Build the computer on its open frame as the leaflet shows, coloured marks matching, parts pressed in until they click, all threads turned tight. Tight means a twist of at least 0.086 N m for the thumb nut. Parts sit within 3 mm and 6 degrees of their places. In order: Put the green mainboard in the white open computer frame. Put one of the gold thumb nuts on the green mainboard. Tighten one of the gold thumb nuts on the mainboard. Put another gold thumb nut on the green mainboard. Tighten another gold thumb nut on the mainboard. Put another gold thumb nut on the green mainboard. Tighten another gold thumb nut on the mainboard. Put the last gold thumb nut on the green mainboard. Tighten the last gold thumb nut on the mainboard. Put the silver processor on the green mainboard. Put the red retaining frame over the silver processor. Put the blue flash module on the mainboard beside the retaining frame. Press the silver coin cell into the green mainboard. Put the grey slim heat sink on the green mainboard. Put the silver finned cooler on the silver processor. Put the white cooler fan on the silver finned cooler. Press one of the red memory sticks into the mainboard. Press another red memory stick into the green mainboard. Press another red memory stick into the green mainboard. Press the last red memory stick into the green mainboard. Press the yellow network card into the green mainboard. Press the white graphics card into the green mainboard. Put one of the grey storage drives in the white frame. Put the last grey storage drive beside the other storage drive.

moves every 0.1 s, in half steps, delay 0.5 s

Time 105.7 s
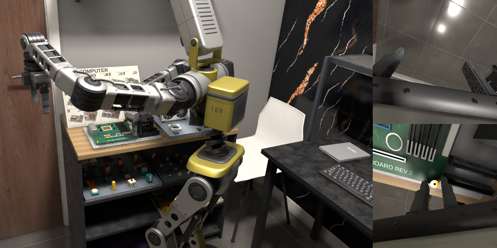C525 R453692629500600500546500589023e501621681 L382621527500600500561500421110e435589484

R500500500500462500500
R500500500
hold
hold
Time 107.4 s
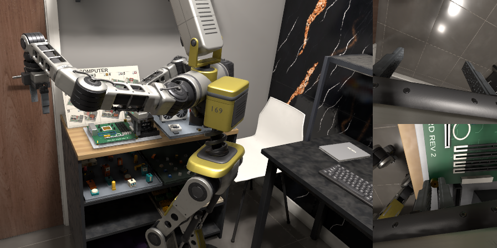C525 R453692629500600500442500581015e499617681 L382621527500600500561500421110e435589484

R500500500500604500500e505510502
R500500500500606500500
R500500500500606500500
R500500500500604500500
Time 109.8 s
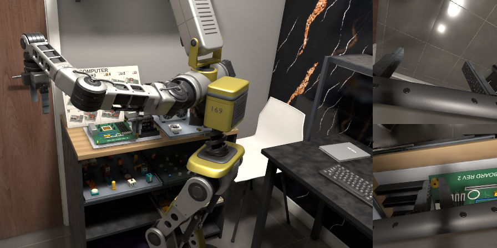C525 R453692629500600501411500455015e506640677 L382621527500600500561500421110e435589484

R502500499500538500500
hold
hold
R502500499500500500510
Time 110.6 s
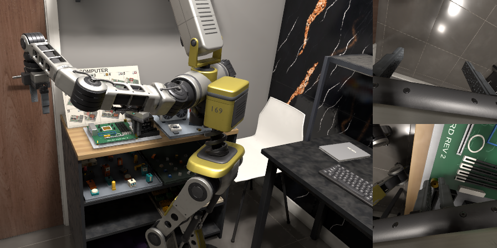C525 R453692629500600500418500557015e509647673 L382621527500600500561500421110e435589484

R500500500500454500500
R500500500500416500500e491474513
R500500500500400500500
R498500501500396500500
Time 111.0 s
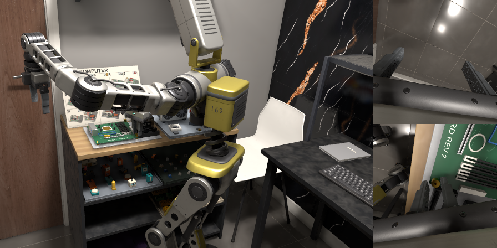C525 R453692629500600500418500557023e509647673 L382621527500600500561500421110e435589484

R500500500499394498500
R500500500499396498500
R500500500500396500500e492474511
R500500500500396500500
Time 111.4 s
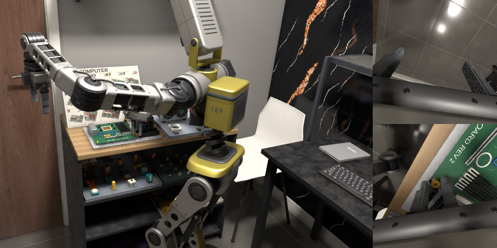C525 R453692629500600500402500517023e508645675 L382621527500600500561500421110e435589484

R500498500500396500500
R500500500500396500500
R500500500500396500500
R500500500499396498500e492474506
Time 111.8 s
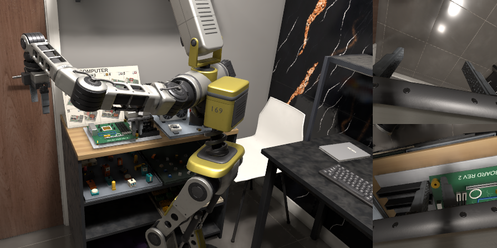C525 R453693629500600500419500442023e507640677 L382621527500600500561500421110e435589484

R500500500499396498500
R498500501500396500500
R500500500500396500500
R500498500500396500500
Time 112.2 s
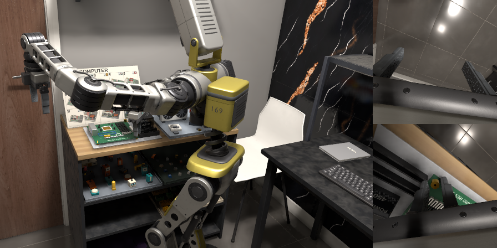C525 R453692629500600500485500401023e505635679 L382621527500600500561500421110e435589484

R500498500500396500500
R500500500500396500500e493478504
R500500500500396500500
R500500500500396500500
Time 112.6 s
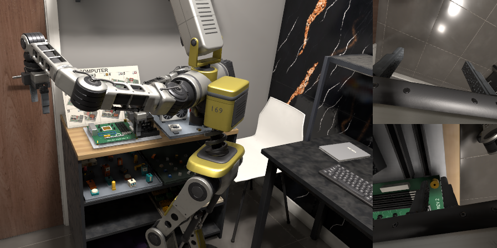C525 R453693629500600500560500420023e504630680 L382621527500600500561500421110e435589484

R500500500500396500500
R500500500500396500500
R500500500500396500500
R500500500500396500500e494480501
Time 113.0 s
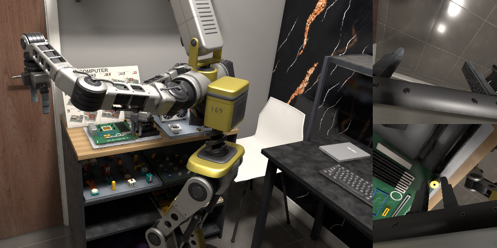C525 R453692629500600500599500487023e502626681 L382621527500600500561500421110e435589484

R499500498500396500500
R500500500500394500500
R500500500500394500500
R500500500500396500500
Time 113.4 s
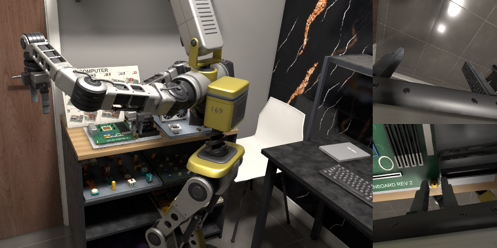C525 R453692629500600500579500561023e501623681 L382621527500600500561500421110e435589484

R500500500500396500500
R500500500500404500500e496482500
R500500500500440500500
hold
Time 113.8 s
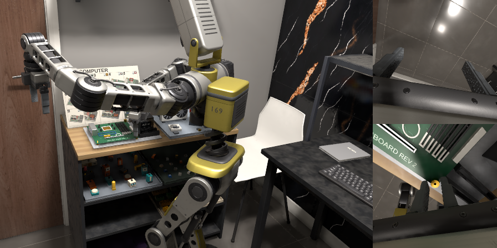C525 R453692629500600500521500598023e500620681 L382621527500600500561500421110e435589484

hold
R500500500500500500500
hold
R500500500500500500495
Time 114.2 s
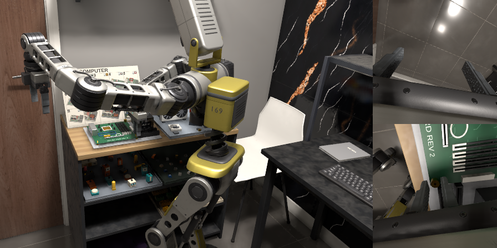C525 R453692629500600500442500581023e499617681 L382621527500600500561500421110e435589484

hold
R500500500500500500495
hold
R502500499500500500495
hold
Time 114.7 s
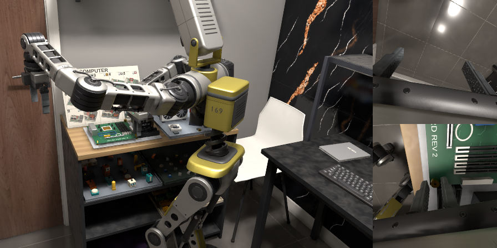C525 R453692629500600500439500579019e499617681 L382621527500600500561500421110e435589484

R502500499499508498500
R502500499499544498500
R502500499500584500500
R502500499500602500500
R502500499500604500500
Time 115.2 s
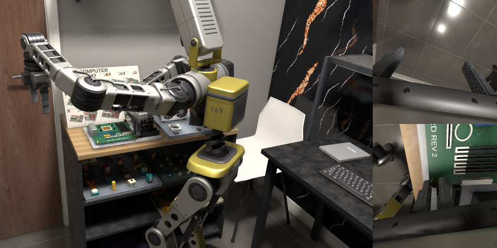C525 R453692629499600500439500579015e499617681 L382621527500600500561500421110e435589484

R500500500500604500500
R500500500500606500500e503506501
R500500500500606500500
R500500500500604500500
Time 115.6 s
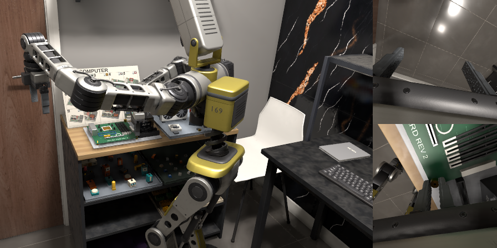C525 R453692629500600500468500595015e500618681 L382621527500600500561500421110e435589484

R500500500500604500500
R500500500500604500500
R502500499498604501500
R503500501498606501500
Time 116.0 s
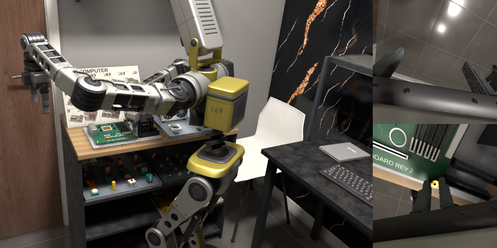C525 R453693629500600500554500584015e500621681 L382621527500600500561500421110e435589484

R503500501500606500500e504510498
R503500501501604497500
R503500501499604498500
R502500499500604500500
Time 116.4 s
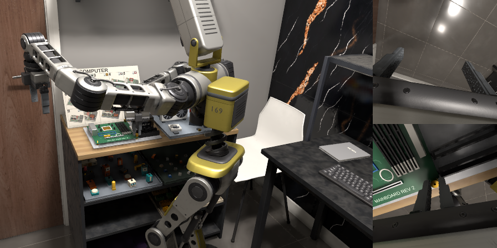C525 R453693629500600501598500521015e501624681 L382621527500600500561500421110e435589484

R502500499500604500500
R502500499500604500500
R502500499500606500500e504512498
R499500498500606500500
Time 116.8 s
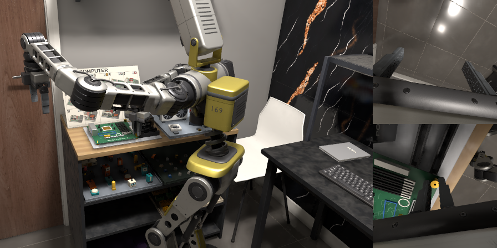C525 R453693629500600500583500444015e503627680 L382621527500600500561500421110e435589484

R499500498500604500500
R500500500498604501500
R500500500498606501500
R500500500500606500500
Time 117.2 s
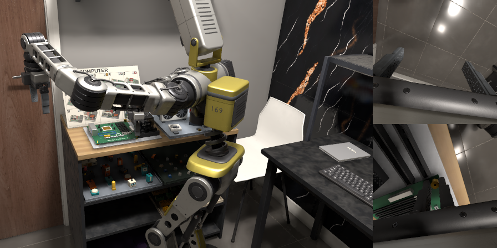C525 R453693629500600501518501402016e504632680 L382621527500600500561500421110e435589484

R501500502500606500500e505518493
R501500502500598500500
R501500502500560500500
R501500502502522499500
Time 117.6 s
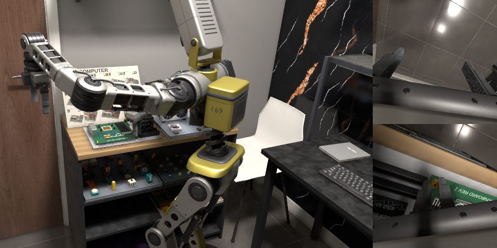C525 R453692629500600500442500418015e505636679 L382621527500600500561500421110e435589484

hold
hold
R503500501500498500510
R503500501500498500508
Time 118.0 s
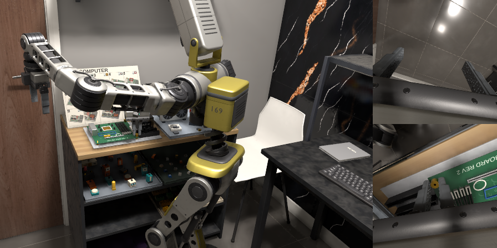C525 R453692629500600499403500478015e507641677 L382621527500600500561500421110e435589484

hold
hold
R497498499
R498488501
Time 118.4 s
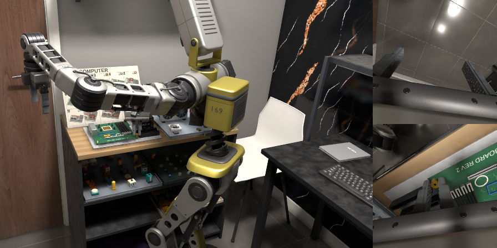C525 R453692629500600500402500482015e507641676 L382621527500600500561500421110e435589484

R500476500
R500472500
R500476500
R500488500
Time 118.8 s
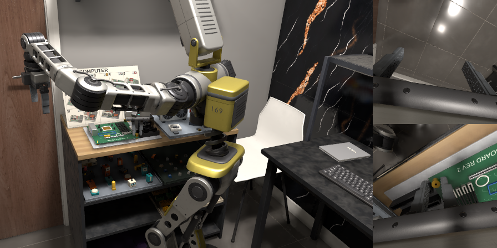C525 R453692629500600500402500482023e507641677 L382621527500600500561500421110e435589484

R500496500
hold
hold
B500500499
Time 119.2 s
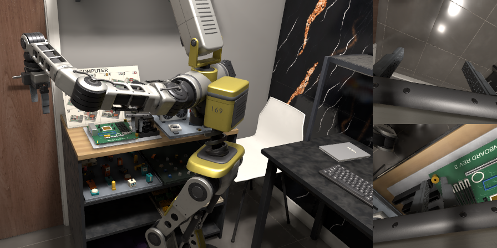C525 R453687629500600500402500481023e506640677 L382621527500600500561500421110e435589484

B500500490
B500500475
B500500458
R501500502 L500500504 B500500445
B500500438
B500500436
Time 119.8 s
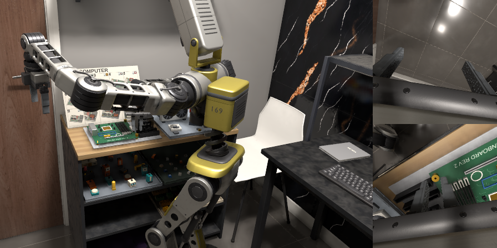C525 R453686629500600500402500481023e506639677 L382621527500600500561500421110e435589484

L500500500 B500500438
B500500447
B500500460
B500500476
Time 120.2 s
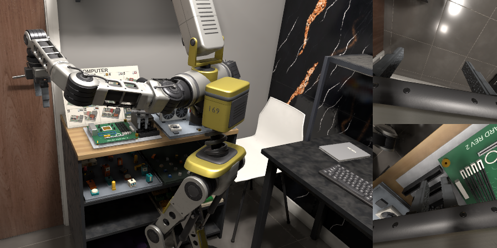C525 R459686636500600500400500491023e519639680 L379621541500600500554500416110e426589496

L498500496
R499500498 L500500496
L500500496500498500500
hold
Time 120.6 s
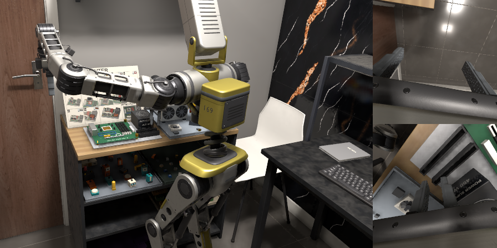C525 R474686650500600500401500512023e540639680 L376621574500600500535500406110e414589517

hold
R525498505500492500500
R550494510500482500500
R573494515500476500500
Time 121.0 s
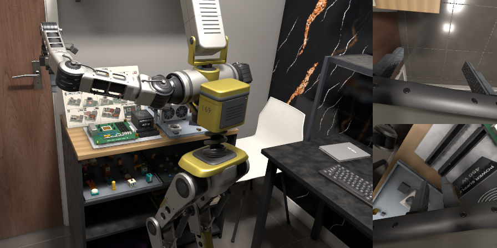C525 R478686652500600500401500516023e544639679 L376621580500600500531500405110e412589521

R588496518500472500503
R597500518500468500500
R599502519499466498500
R599504522499466498500
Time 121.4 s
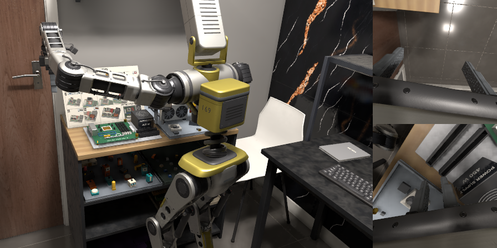C525 R479686653500600500401500513023e546639680 L376621580500600500532500405110e412589521

R598508520499468498500
R594512517500470500500
R585512517500470500503
R568510515499476498500
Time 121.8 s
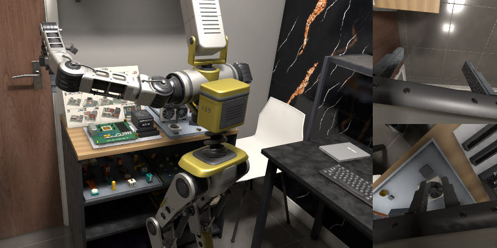C525 R498685657499600500400499492026e565636684 L376621580500600500532500405110e412589521

R548510511499484498500
R525506505
R507502501502498499500
hold
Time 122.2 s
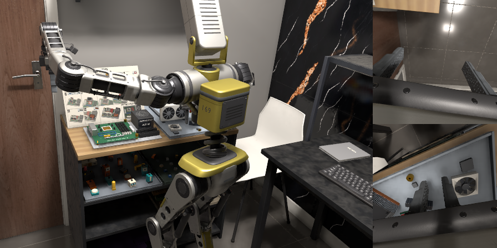C525 R519687661499600500405499468026e588630683 L377621580500600500532500405110e412589521

R500500500
hold
hold
R500518500
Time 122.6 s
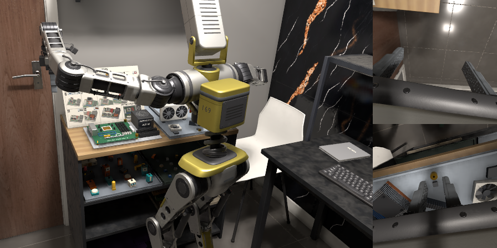C525 R530689663500600500410500456029e600624679 L377621580500600500532500405110e412589521

R503536501498500501500
R503538501
R500530500e495502503
R499516498e495500503
hold
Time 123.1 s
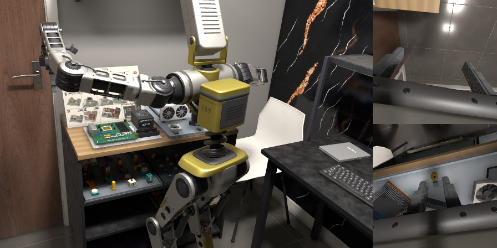C525 R531689663500600500411500455029e600624679 L377621580500600500532500405110e412589521

R500500500
hold
hold
hold
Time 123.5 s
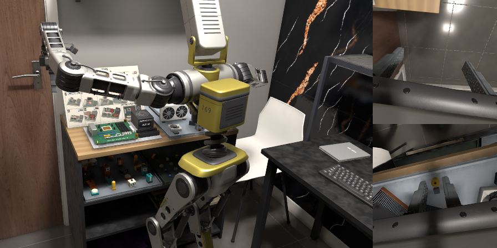C525 R531696663500600499411500455029e600626679 L377621580500600500532500405110e412589521

R500500500500500500495
hold
R500500500500500500495
hold
R500500500500500500495
hold
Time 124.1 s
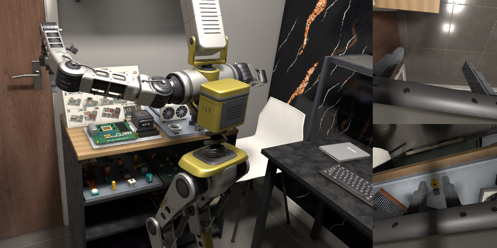C525 R531697663500600500411500455029e600626679 L377621580500600500532500405110e412589521

R500500500500500500495
hold
R500486500
R500462500
